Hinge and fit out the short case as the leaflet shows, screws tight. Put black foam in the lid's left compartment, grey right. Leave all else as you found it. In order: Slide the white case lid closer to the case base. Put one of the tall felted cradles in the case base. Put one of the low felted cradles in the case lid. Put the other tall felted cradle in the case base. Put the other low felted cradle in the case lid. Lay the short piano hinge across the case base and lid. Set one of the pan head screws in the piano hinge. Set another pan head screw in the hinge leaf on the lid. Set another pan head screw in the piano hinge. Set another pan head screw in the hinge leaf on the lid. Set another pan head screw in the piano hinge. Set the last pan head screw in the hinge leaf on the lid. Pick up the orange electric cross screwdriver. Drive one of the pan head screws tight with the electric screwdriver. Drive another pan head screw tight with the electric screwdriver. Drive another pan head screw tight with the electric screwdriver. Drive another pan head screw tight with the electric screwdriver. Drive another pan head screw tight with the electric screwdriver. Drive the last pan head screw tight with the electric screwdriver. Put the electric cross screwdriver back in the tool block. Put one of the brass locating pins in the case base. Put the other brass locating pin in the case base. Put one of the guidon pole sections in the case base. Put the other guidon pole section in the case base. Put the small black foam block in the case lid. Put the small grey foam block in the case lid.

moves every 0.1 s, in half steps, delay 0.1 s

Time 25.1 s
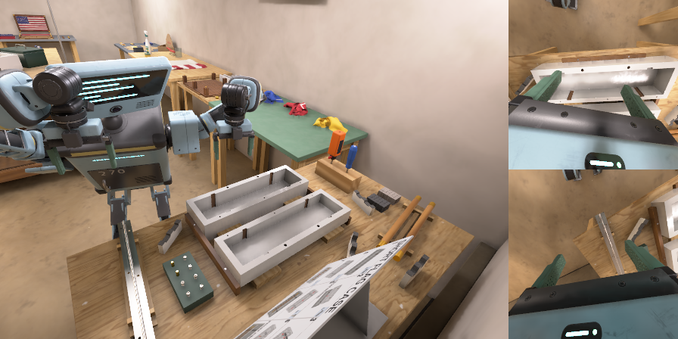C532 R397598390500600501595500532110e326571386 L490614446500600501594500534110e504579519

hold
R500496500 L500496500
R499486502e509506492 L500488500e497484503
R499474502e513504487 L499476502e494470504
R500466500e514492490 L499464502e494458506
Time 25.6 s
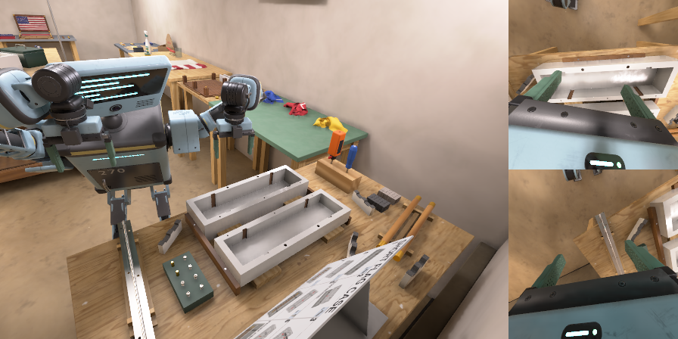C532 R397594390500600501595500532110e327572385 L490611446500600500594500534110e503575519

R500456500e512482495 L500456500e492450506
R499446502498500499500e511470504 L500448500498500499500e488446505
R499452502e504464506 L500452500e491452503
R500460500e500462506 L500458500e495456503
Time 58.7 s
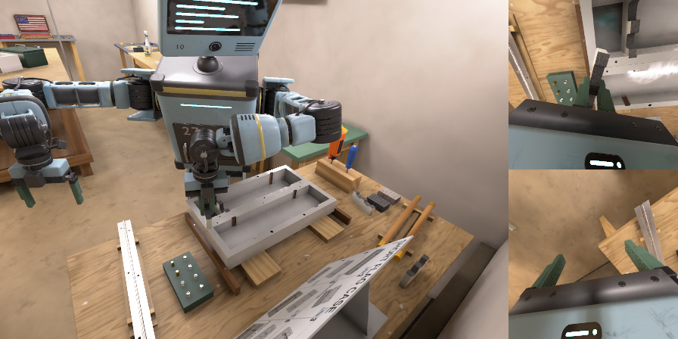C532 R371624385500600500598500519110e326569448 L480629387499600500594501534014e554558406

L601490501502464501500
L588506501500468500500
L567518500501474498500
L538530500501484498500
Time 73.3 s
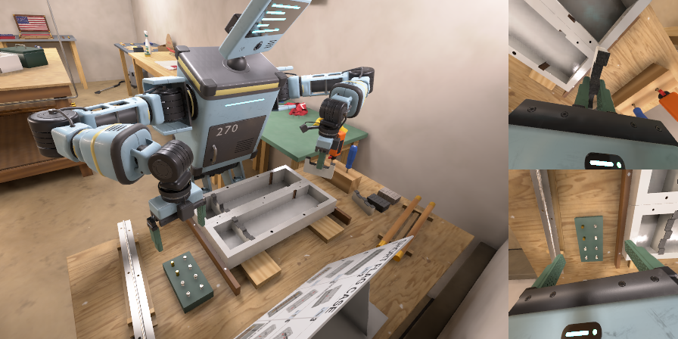C532 R463624361500600500569500572110e390569386 L565622451500600499549500587014e612555511

L407496514502536501500
L407498514499536502500e474482443
L410500513499536502500
L420510512500532500500
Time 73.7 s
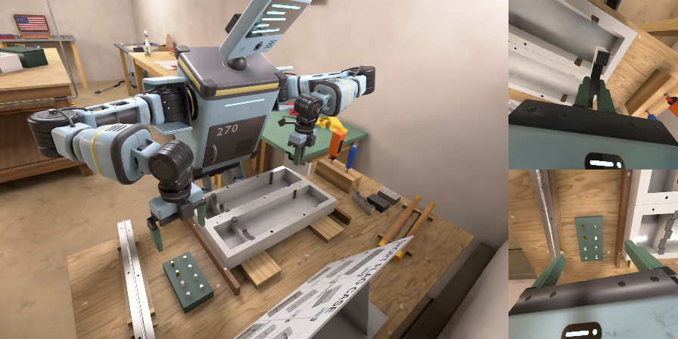C532 R463624361500600500569500572110e390569386 L545622454500600500571500570014e607552499

L436522511500528500500
L462532507500518500500
L487536502500508500500
L500526500
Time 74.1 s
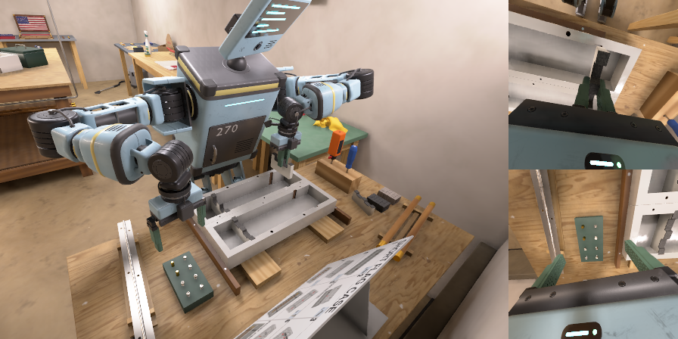C532 R463624361500600500569500572110e390569386 L535628456500600500581500559014e603555490

L502510501
hold
L500500500
hold
L500500500
hold
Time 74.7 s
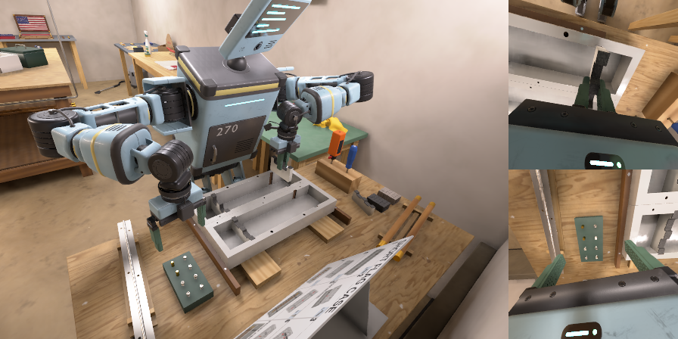C532 R463624361500600500569500572110e390569386 L535629456500600500581500559014e603556490

hold
L499508497
L499516497
L499518497
L500516500
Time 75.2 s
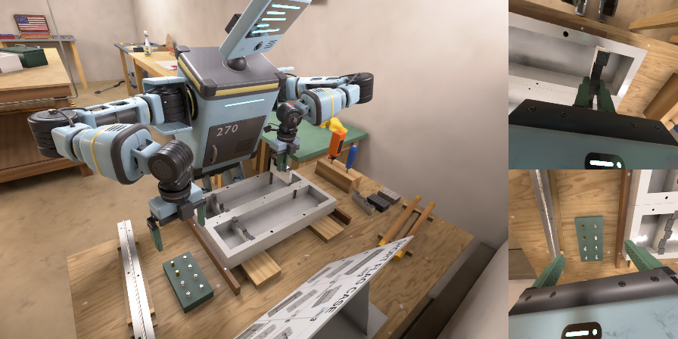C532 R463624361500600500569500572110e390569386 L535632455500600500581500559014e602557489

L500512500
L500508500
L500504500
L500502500
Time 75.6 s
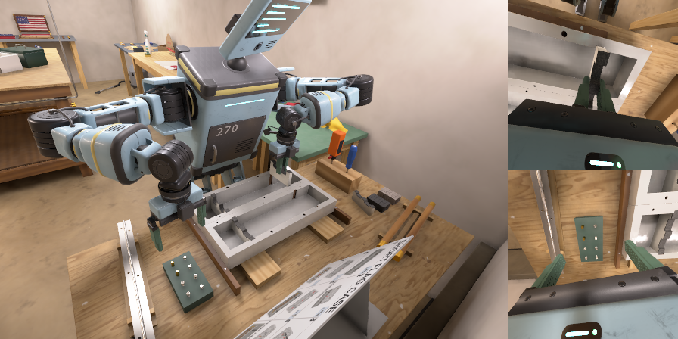C532 R463624361500600500569500572110e390569386 L535634455500600500581500559014e603559488

hold
hold
L500516500
L500532500
L500542500
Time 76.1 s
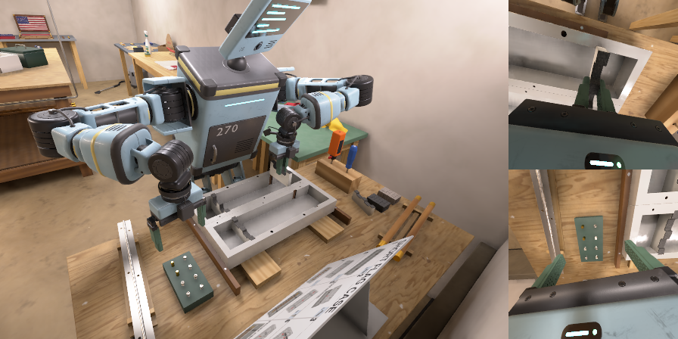C532 R463624361500600500569500572110e390569386 L535637455500600499581500559014e602561487

L500546500e499524491
L500544500e498524493
L500540500e500524494
L500528500e499518496
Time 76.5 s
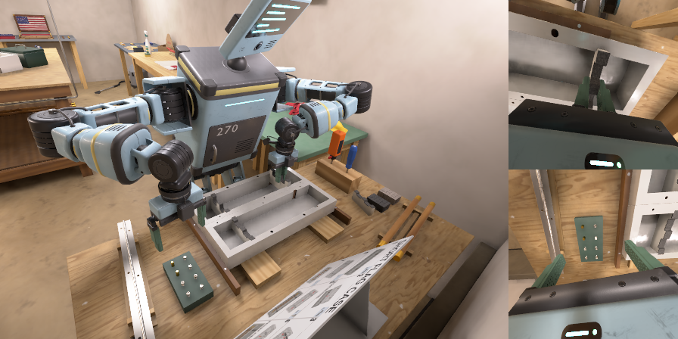C532 R463624361500600500569500572110e390569386 L535646455500600500581500559014e602566485

L500516500e501510498
hold
hold
L500502500
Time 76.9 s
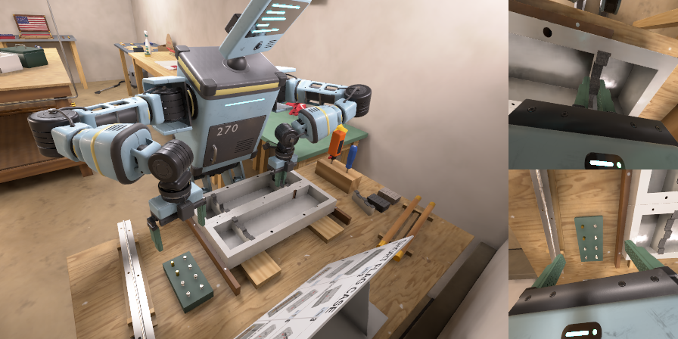C532 R463624361500600500569500572110e390569386 L535649455500600500581500559014e602568485

hold
L500502500500500500514
hold
L500500500
hold
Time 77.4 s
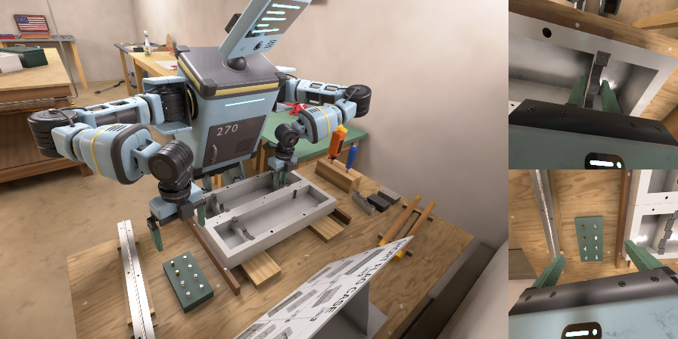C532 R463624361500600500569500572110e390569386 L535649455500600500581500559028e602568485

hold
hold
L500474500
L500450500
L504442499500502500500
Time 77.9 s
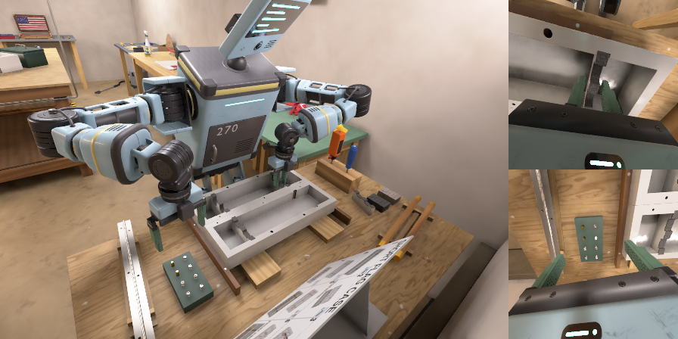C532 R463624361500600500569500572110e390569386 L535645455500600500581500559028e602565486

L515444500501504503503
L539456496503504503500
L566474490505506504500
L586488488507508504500e532494565
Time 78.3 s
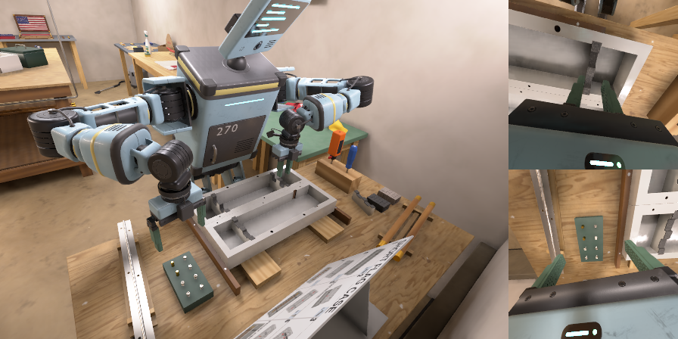C532 R463624361500600500569500572110e390569386 L541635454499600501582500557031e607560495

L597496487507510504504
L599500486507510504500
L599500486507510504500
L599502486505510504500
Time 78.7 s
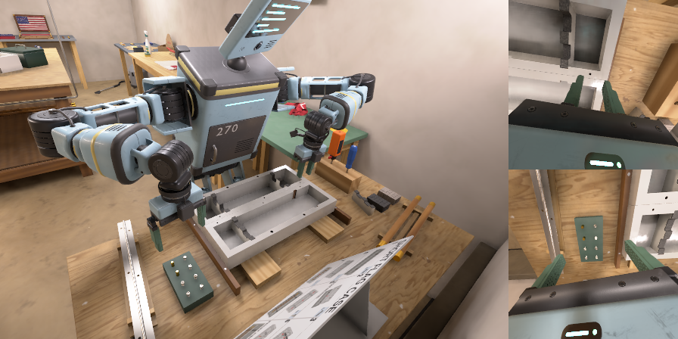C532 R463624361500600500569500572110e390569386 L562634451495600507586501551035e612562508

L601502486506510502505
L599500486508510502500e504502514
L600500484508510502500e502502507
L601500486506510502500e501504503
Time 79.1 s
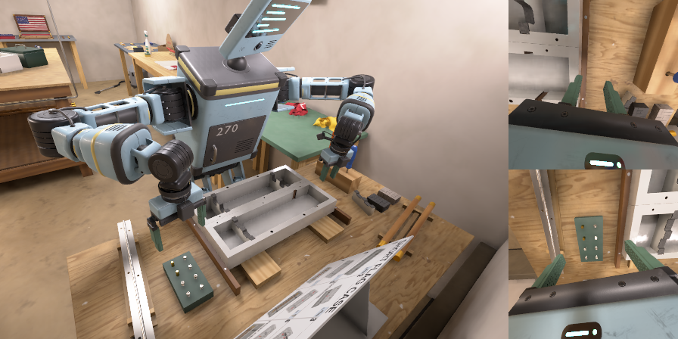C532 R463624361500600500569500572110e390569386 L585634448493599513590500545040e614563512

L601500486506510502500
L601502486508510502500
L597506485508510502500
L580518488506510502500
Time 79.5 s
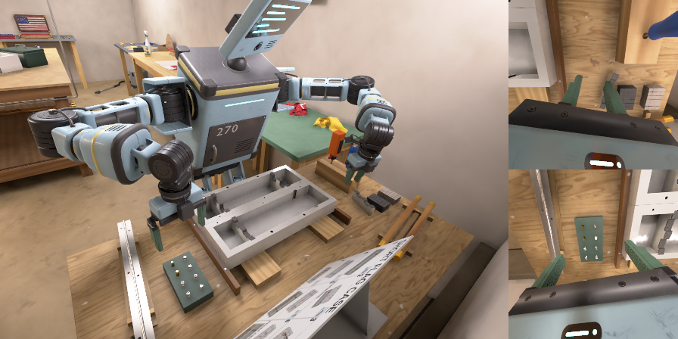C532 R463624361500600500569500572110e390569386 L607635445492598519592501538040e613566509

L562528490504508501500
L533536494503506499500
L511536497
L501524498e498504493
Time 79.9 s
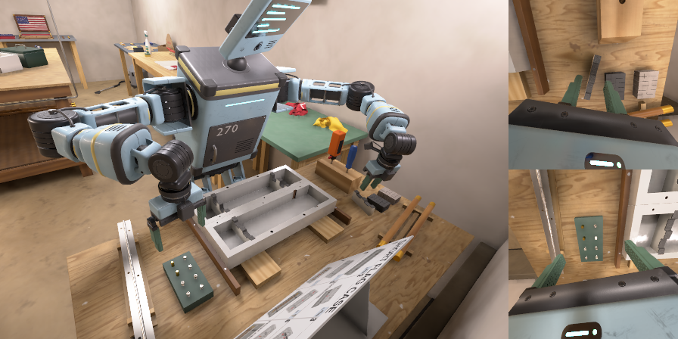C532 R463624361500600500569500572110e390569386 L618641443492597523594500533040e612570505

hold
L501502498
L500502500
hold
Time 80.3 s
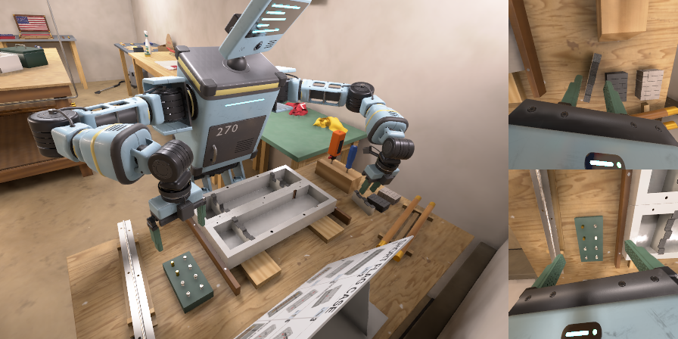C532 R463624361500600500569500572110e390569386 L618643443492597523594500533040e612570505

hold
L500524500500502500489
L499548497
L499558497502502501500
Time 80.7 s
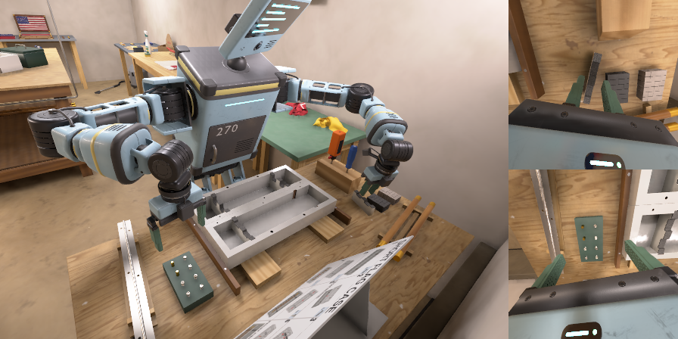C532 R463624361500600500569500572110e390569386 L618649443492597523595500532029e612573504

L501552498
L500538500
L500522500
L500510500
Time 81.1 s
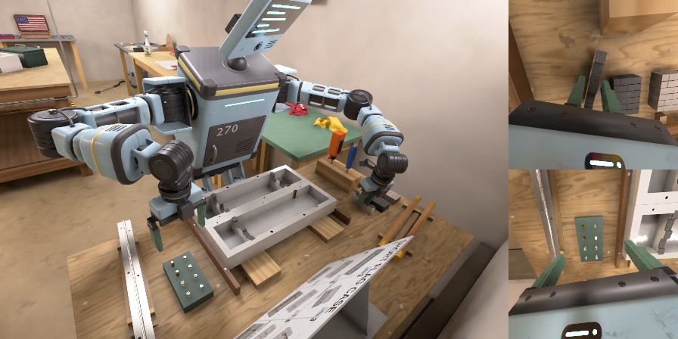C532 R463624361500600500569500572110e390569386 L618657443492597523595500531029e611577502

hold
hold
L500500500500500500471
hold
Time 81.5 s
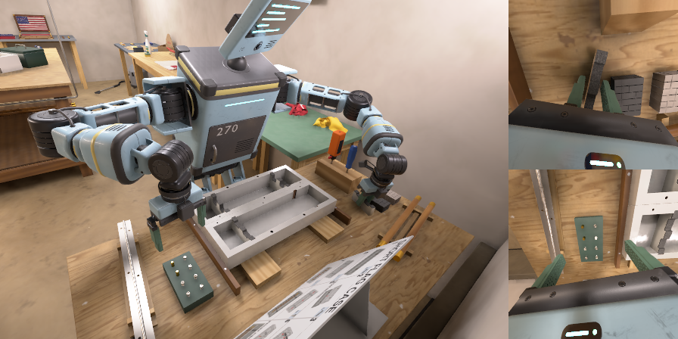C532 R463624361500600500569500572110e390569386 L618658443492597523595500531021e611578502

hold
hold
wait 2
L498474499500498500500
L492446499500496500500e503466509
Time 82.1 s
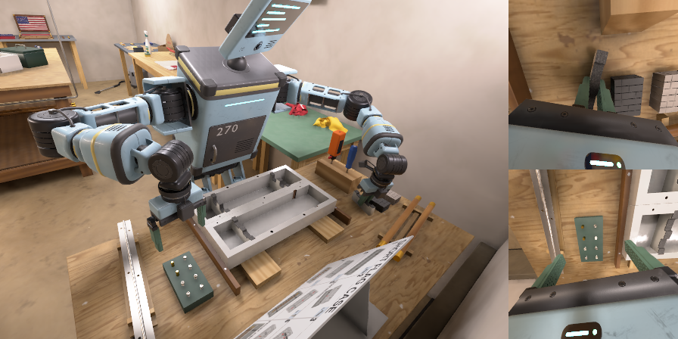C532 R463624361500600500569500572110e390569386 L618657443492597524595500532014e611577502

L473428493500492500500e502456507
L451428489500490500500
L432436484500490500500
L420446481499488502500
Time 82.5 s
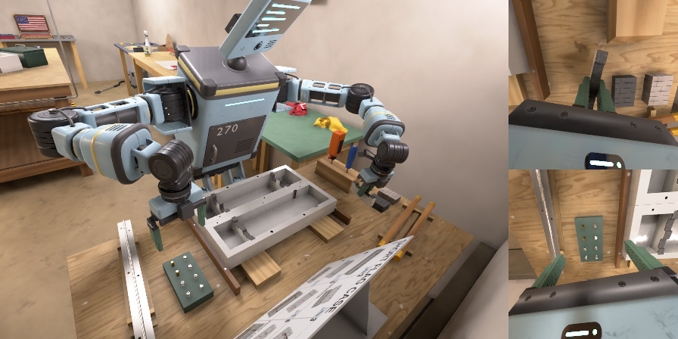C532 R463624361500600500569500572110e390569386 L610642441491597522593500538014e612568504

L414458479501488503500
L411466478502488501500e487476475
L407472476500488500500e484476470
L407476476500490500500e483484467
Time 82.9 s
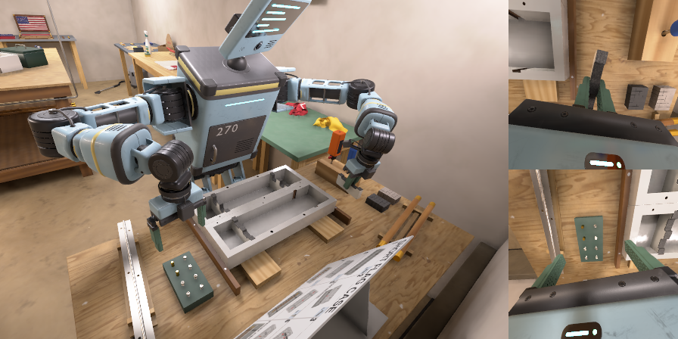C532 R463624361500600500569500572110e390569386 L591633436489597522589500546014e609563499

L407478476499490502500e481488462
L407480476499488502500e479488462
L407482476502488501500e474486458
L411486478502488501500
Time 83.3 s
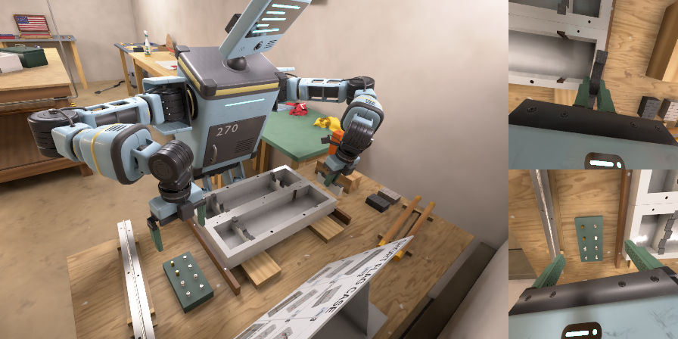C532 R463624361500600500569500572110e390569386 L570629431487597520585500553014e604561490

L426498481499490502500
L447518487499494502500
L473530493500496500500
L492532498
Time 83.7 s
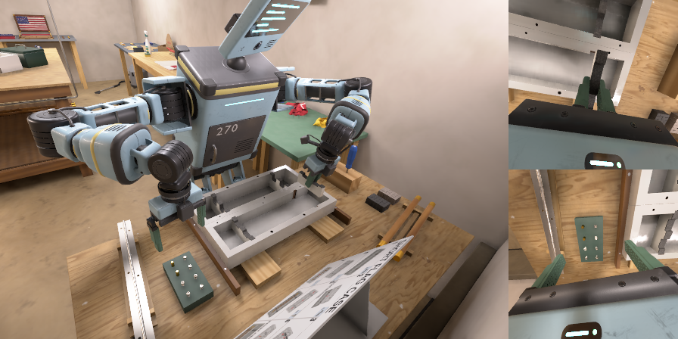C532 R463624361500600500569500572110e390569386 L556630428486597520581500558014e600562484

L500522500
L500510500
hold
hold
